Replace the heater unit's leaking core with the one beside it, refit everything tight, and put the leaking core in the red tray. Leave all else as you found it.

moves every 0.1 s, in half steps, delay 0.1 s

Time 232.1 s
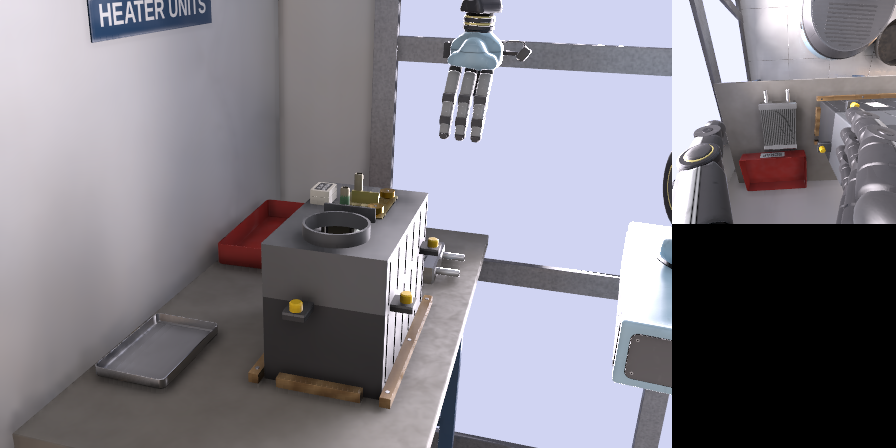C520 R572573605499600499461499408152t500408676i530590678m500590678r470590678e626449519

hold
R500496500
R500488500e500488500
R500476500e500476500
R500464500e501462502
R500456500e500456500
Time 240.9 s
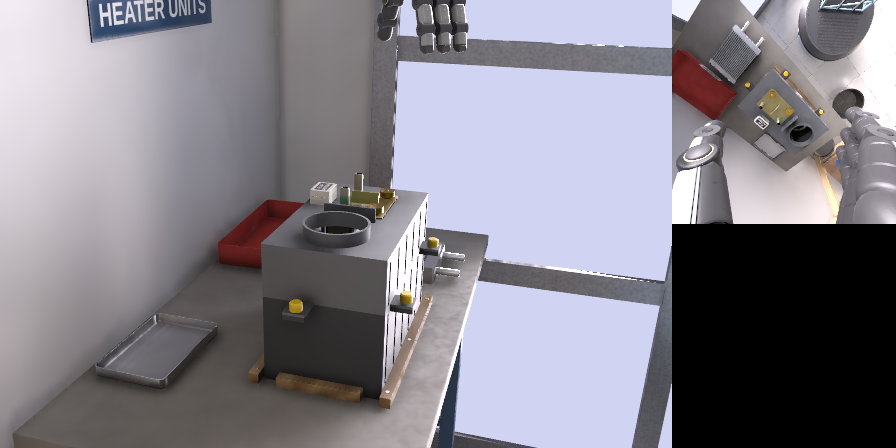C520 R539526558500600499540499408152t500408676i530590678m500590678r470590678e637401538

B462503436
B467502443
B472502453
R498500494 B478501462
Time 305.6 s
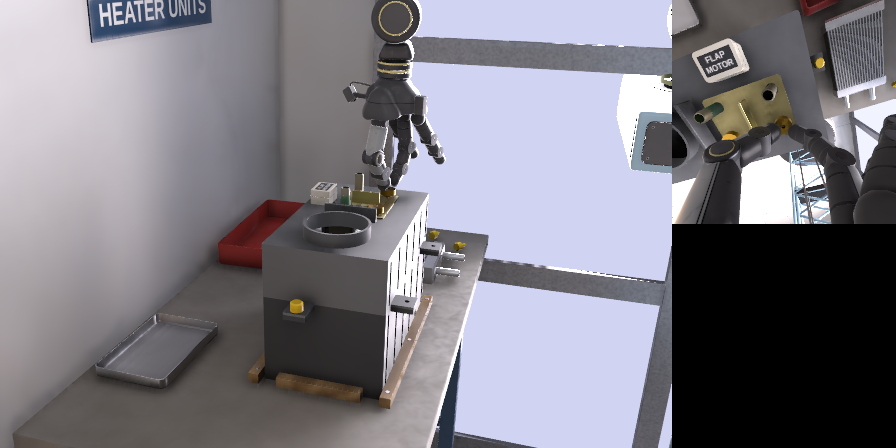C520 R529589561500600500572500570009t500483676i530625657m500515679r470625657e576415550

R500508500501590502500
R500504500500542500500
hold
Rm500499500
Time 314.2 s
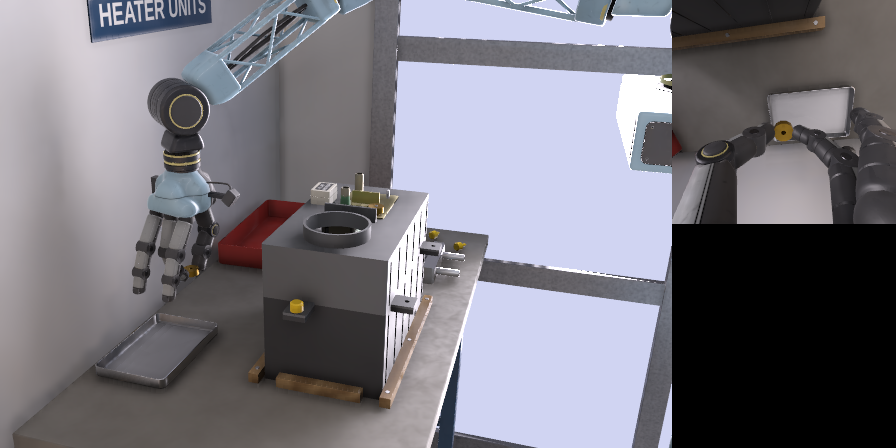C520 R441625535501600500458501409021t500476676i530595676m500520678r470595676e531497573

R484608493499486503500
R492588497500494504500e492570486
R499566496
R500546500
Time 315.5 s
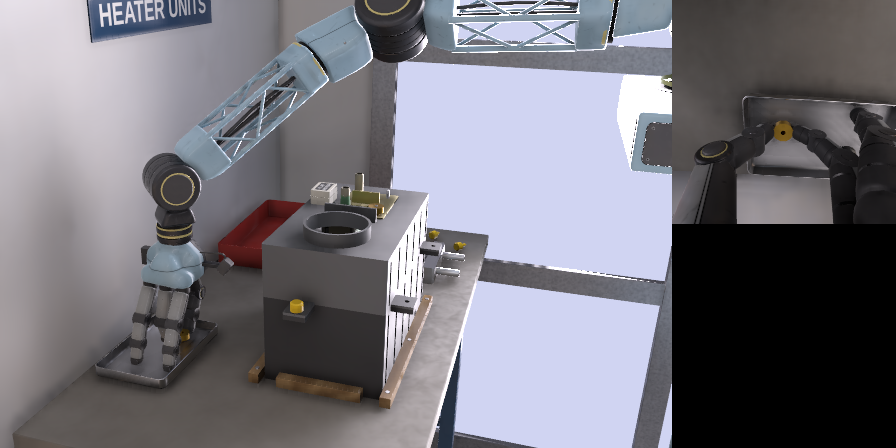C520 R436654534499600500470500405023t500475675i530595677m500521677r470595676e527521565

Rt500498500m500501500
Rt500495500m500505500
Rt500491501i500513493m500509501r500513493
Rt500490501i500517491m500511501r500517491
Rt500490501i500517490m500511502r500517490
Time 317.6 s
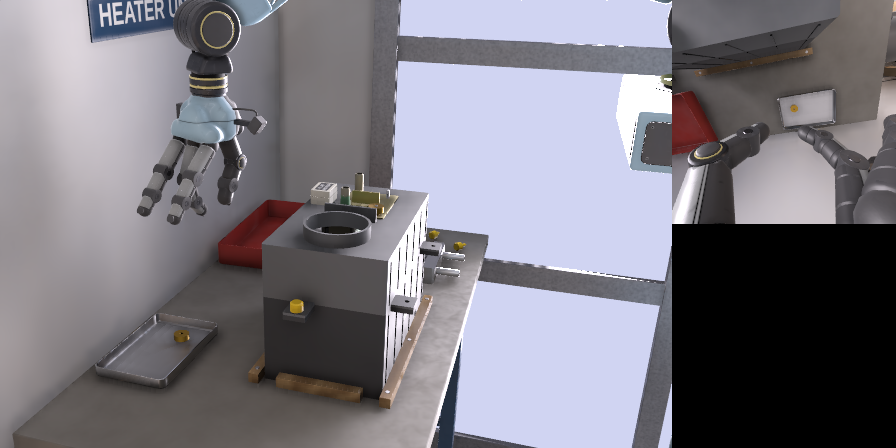C520 R456590535499600501447500415038t500468676i530625657m500529678r470625657e544466579

R611456510497542499500
R618472509497544499500
R621484508499546498500
R621492508499546496500e564426492
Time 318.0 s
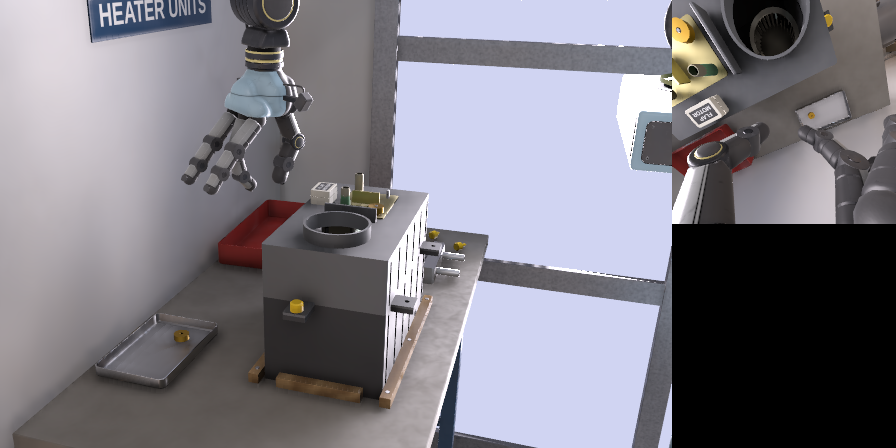C520 R478582537498600500425499434038t500468676i530625657m500529678r470625657e558445581

R622496510499546496500e564432492
R623498512497546499500e561434486
R622500510499546498500e558434477
R616506506499544498500e552444473
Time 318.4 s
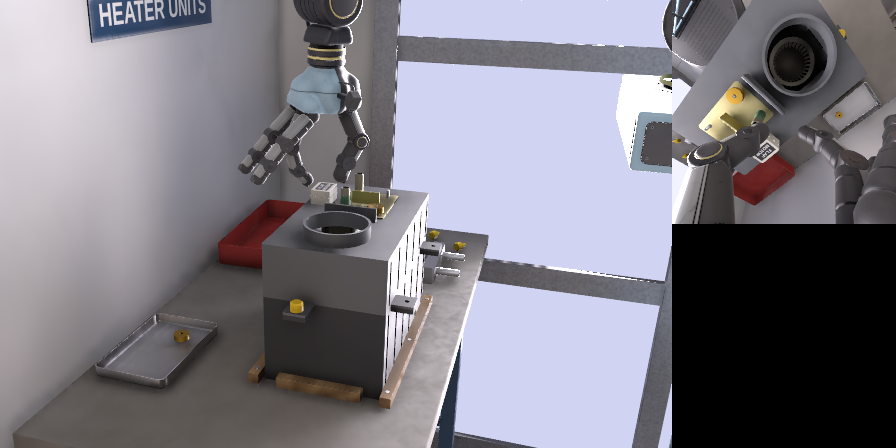C520 R503581539499600500407499462038t500468676i530625657m500529678r470625657e571430578

R599512506499538498500
R569518505499526498500
R540516503499514498500
R515512500
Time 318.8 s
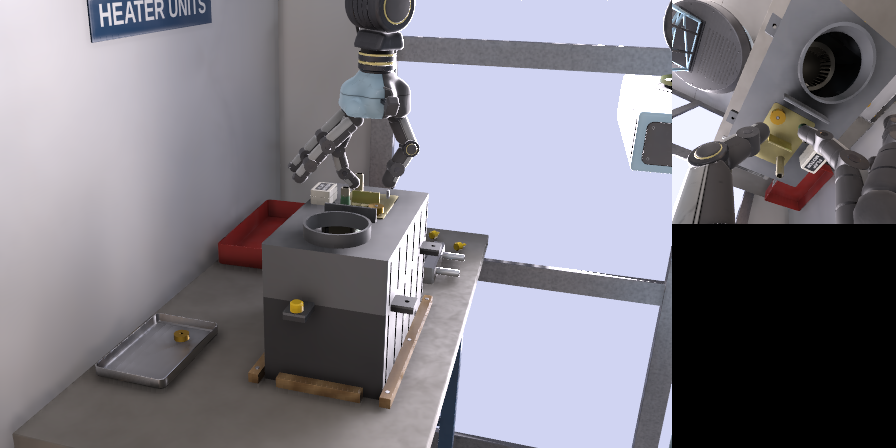C520 R521583540499600500401499485038t500468676i530625657m500529678r470625657e579420572

hold
hold
hold
hold
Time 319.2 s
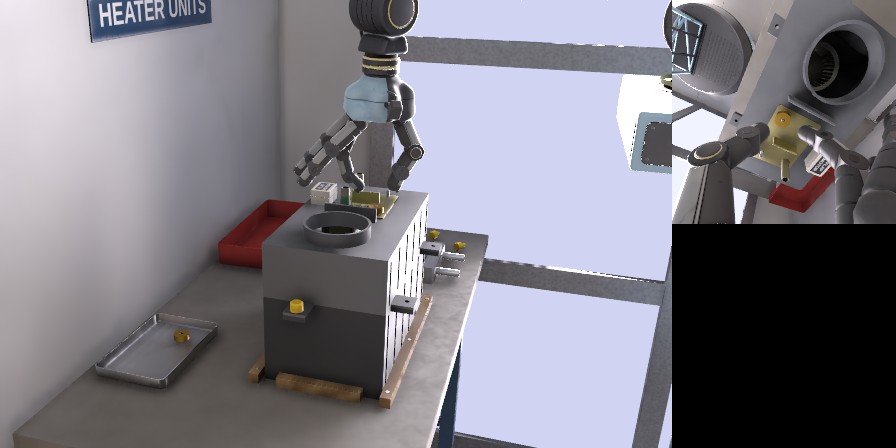C520 R522584540500600500401500486038t500468676i530625657m500529678r470625657e579420572

Re497492482
Re497486465
Re498484456
Re498486456
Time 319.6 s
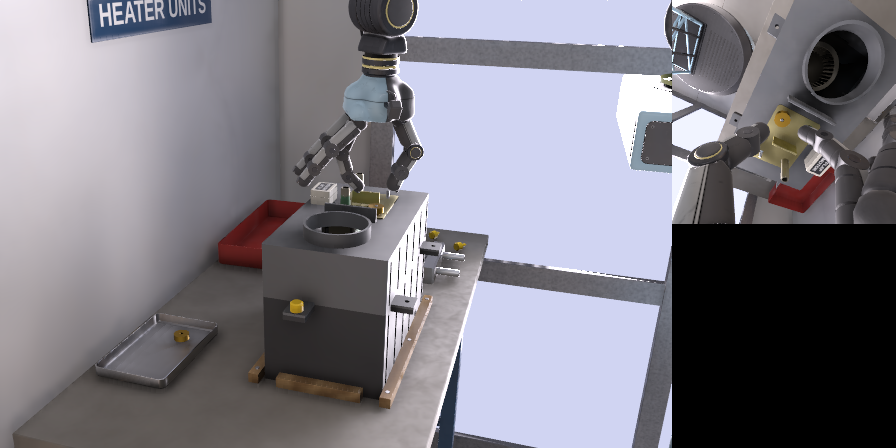C520 R522584540500600500401500486038t500468676i530625657m500529678r470625657e579419569

Re496488458
Re497488460
Re497490460
Re497490460
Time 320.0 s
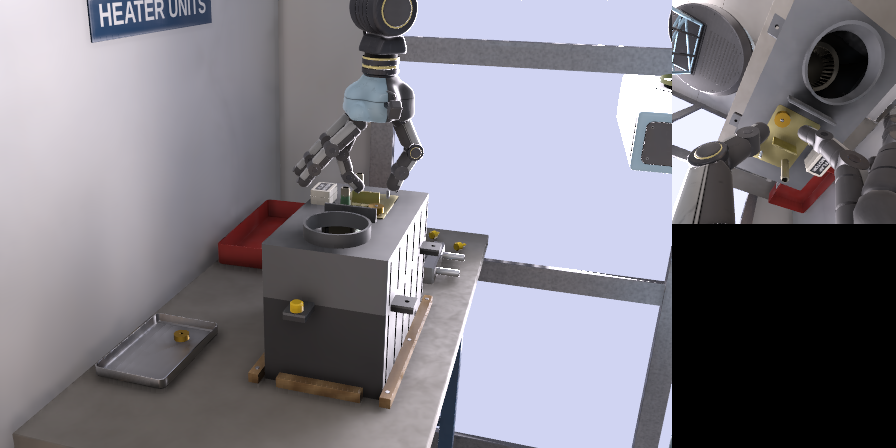C520 R522584540500600500401500486038t500468676i530625657m500529678r470625657e578417560

Re498492462
Re497492465
Re497494465
Re498494468
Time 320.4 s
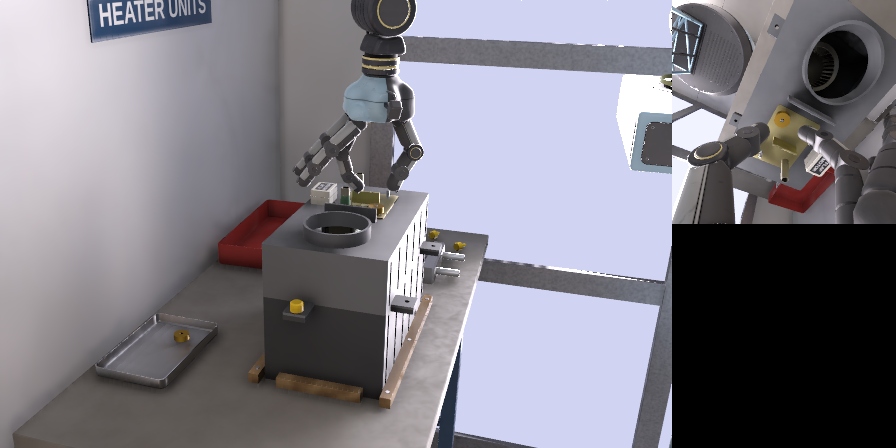C520 R522584540500600500401500486038t500468676i530625657m500529678r470625657e578415553

hold
R500498500
hold
hold
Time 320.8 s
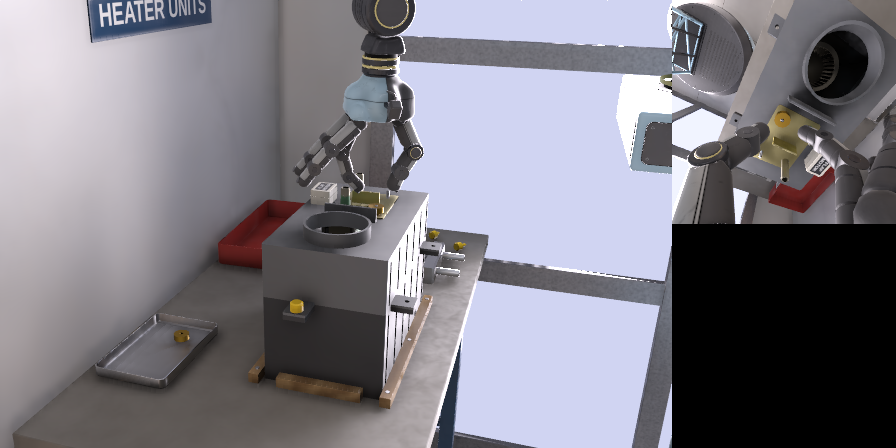C520 R522584540500600500401500486038t500468676i530625657m500529678r470625657e577414549

hold
R500504500t500503500m500498500
R503508501t500507500m500494500
R503510501t500510500m500491500
R502508499t500511500m500489500
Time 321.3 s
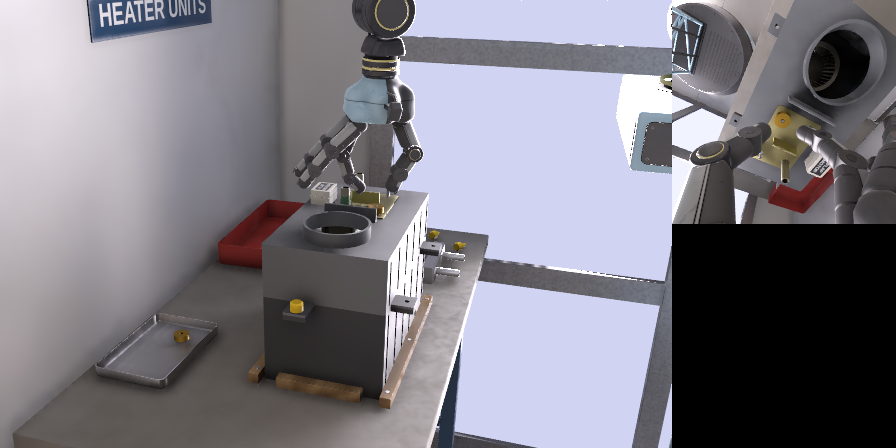C520 R522585540500600500401500486031t500472676i530625657m500526678r470625657e577415549

R500508500t500501500m500499500
R500510500t500504498i500498502m500494498r500498502
R502510499t500502500i500500501m500499500r500499500
R502508499t500504500m500497500
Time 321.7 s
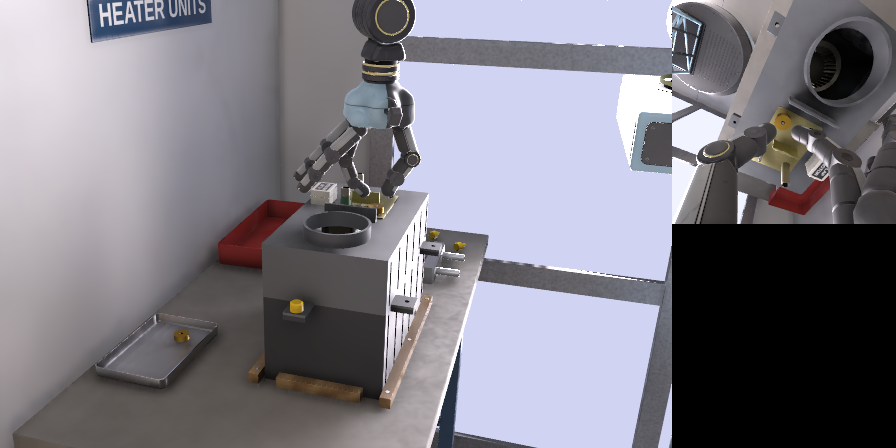C520 R522587540500600500401500486017t500478675i530624657m500519677r470624657e575416549

R502508499t500503501m500498501r500501499
R501510502t500503501m500497501
R501510502t500503499m500495499r500504497
R500508500t500501500m500499500r500503497
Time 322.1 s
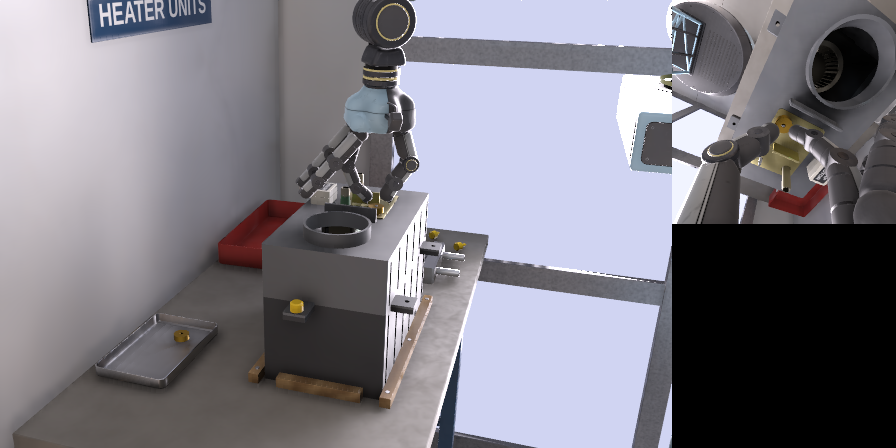C520 R522589540500600500401500486011t500482676i530623659m500516678r470622659e574417549

R500508500t500502499m500497499
R500508500t500500501i500502498m500500501
hold
R500502500
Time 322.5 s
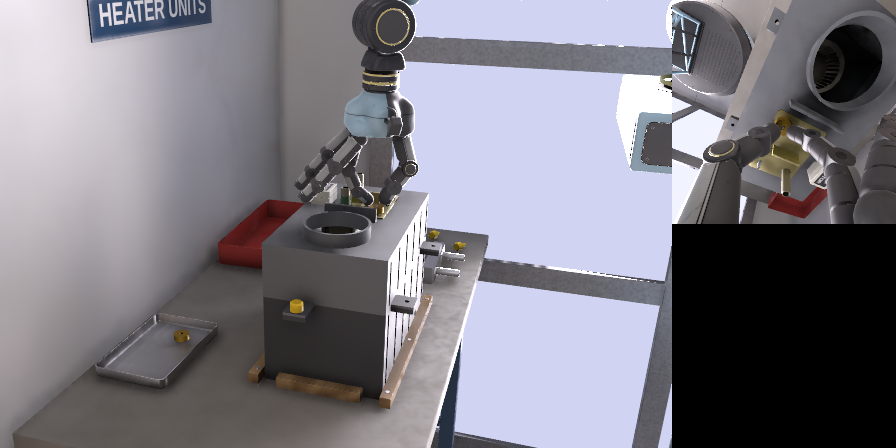C520 R522591540500600500401500486007t500483676i530623659m500514678r470624657e572418549

Ri500503497
Rt500500499m500501500
hold
R502506499500474500500
R502512499499426498500m500502501
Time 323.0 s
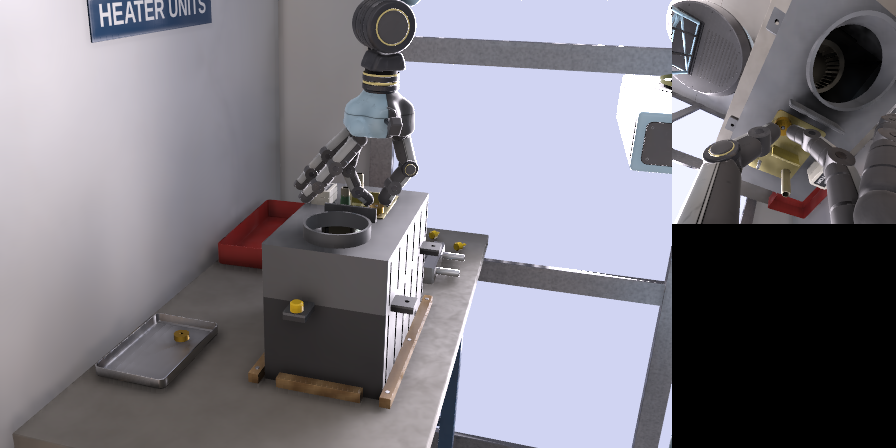C520 R522591540500600500401500485007t500483676i530623659m500514678r470624657e572418549

R502516499499390498500
R503514501501376497500m500503502
R505514502501378497500i500502498m500504502
R503514503501380497500t500504499i500501499m500497500r500497502
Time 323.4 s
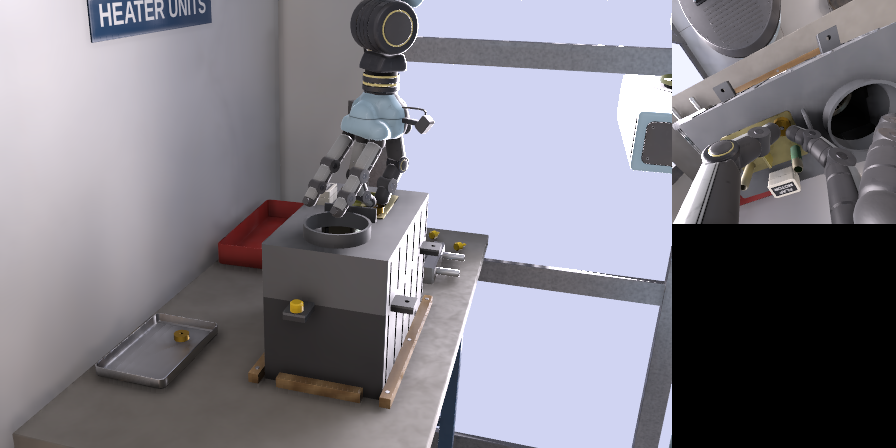C520 R522591539499600500437500422007t500483675i530622659m500513676r470624657e573420557

R503514503501384497500t500508497i500497503m500490497r500493506
R503512503501386497500t500510496i500493505m500486496r500492506
R503512503501388497500i500491507r500492506
R500506500499390498500i500492506r500492506
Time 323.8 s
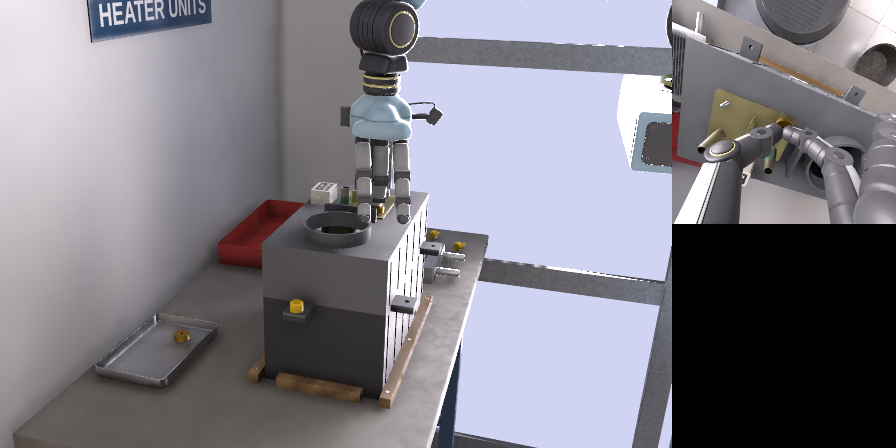C520 R523591540500600500513500401000t500487673i530616664m500507674r470617663e573423569

R500500500499394498500i500492505m500494498r500492505
R500494500500434500500t500505499i500492505m500496499r500492505e509516544
R499490498500510500500t500504499i500493504m500498499r500492505
R501490497500576500500t500496502i500515489m500508504r500513491
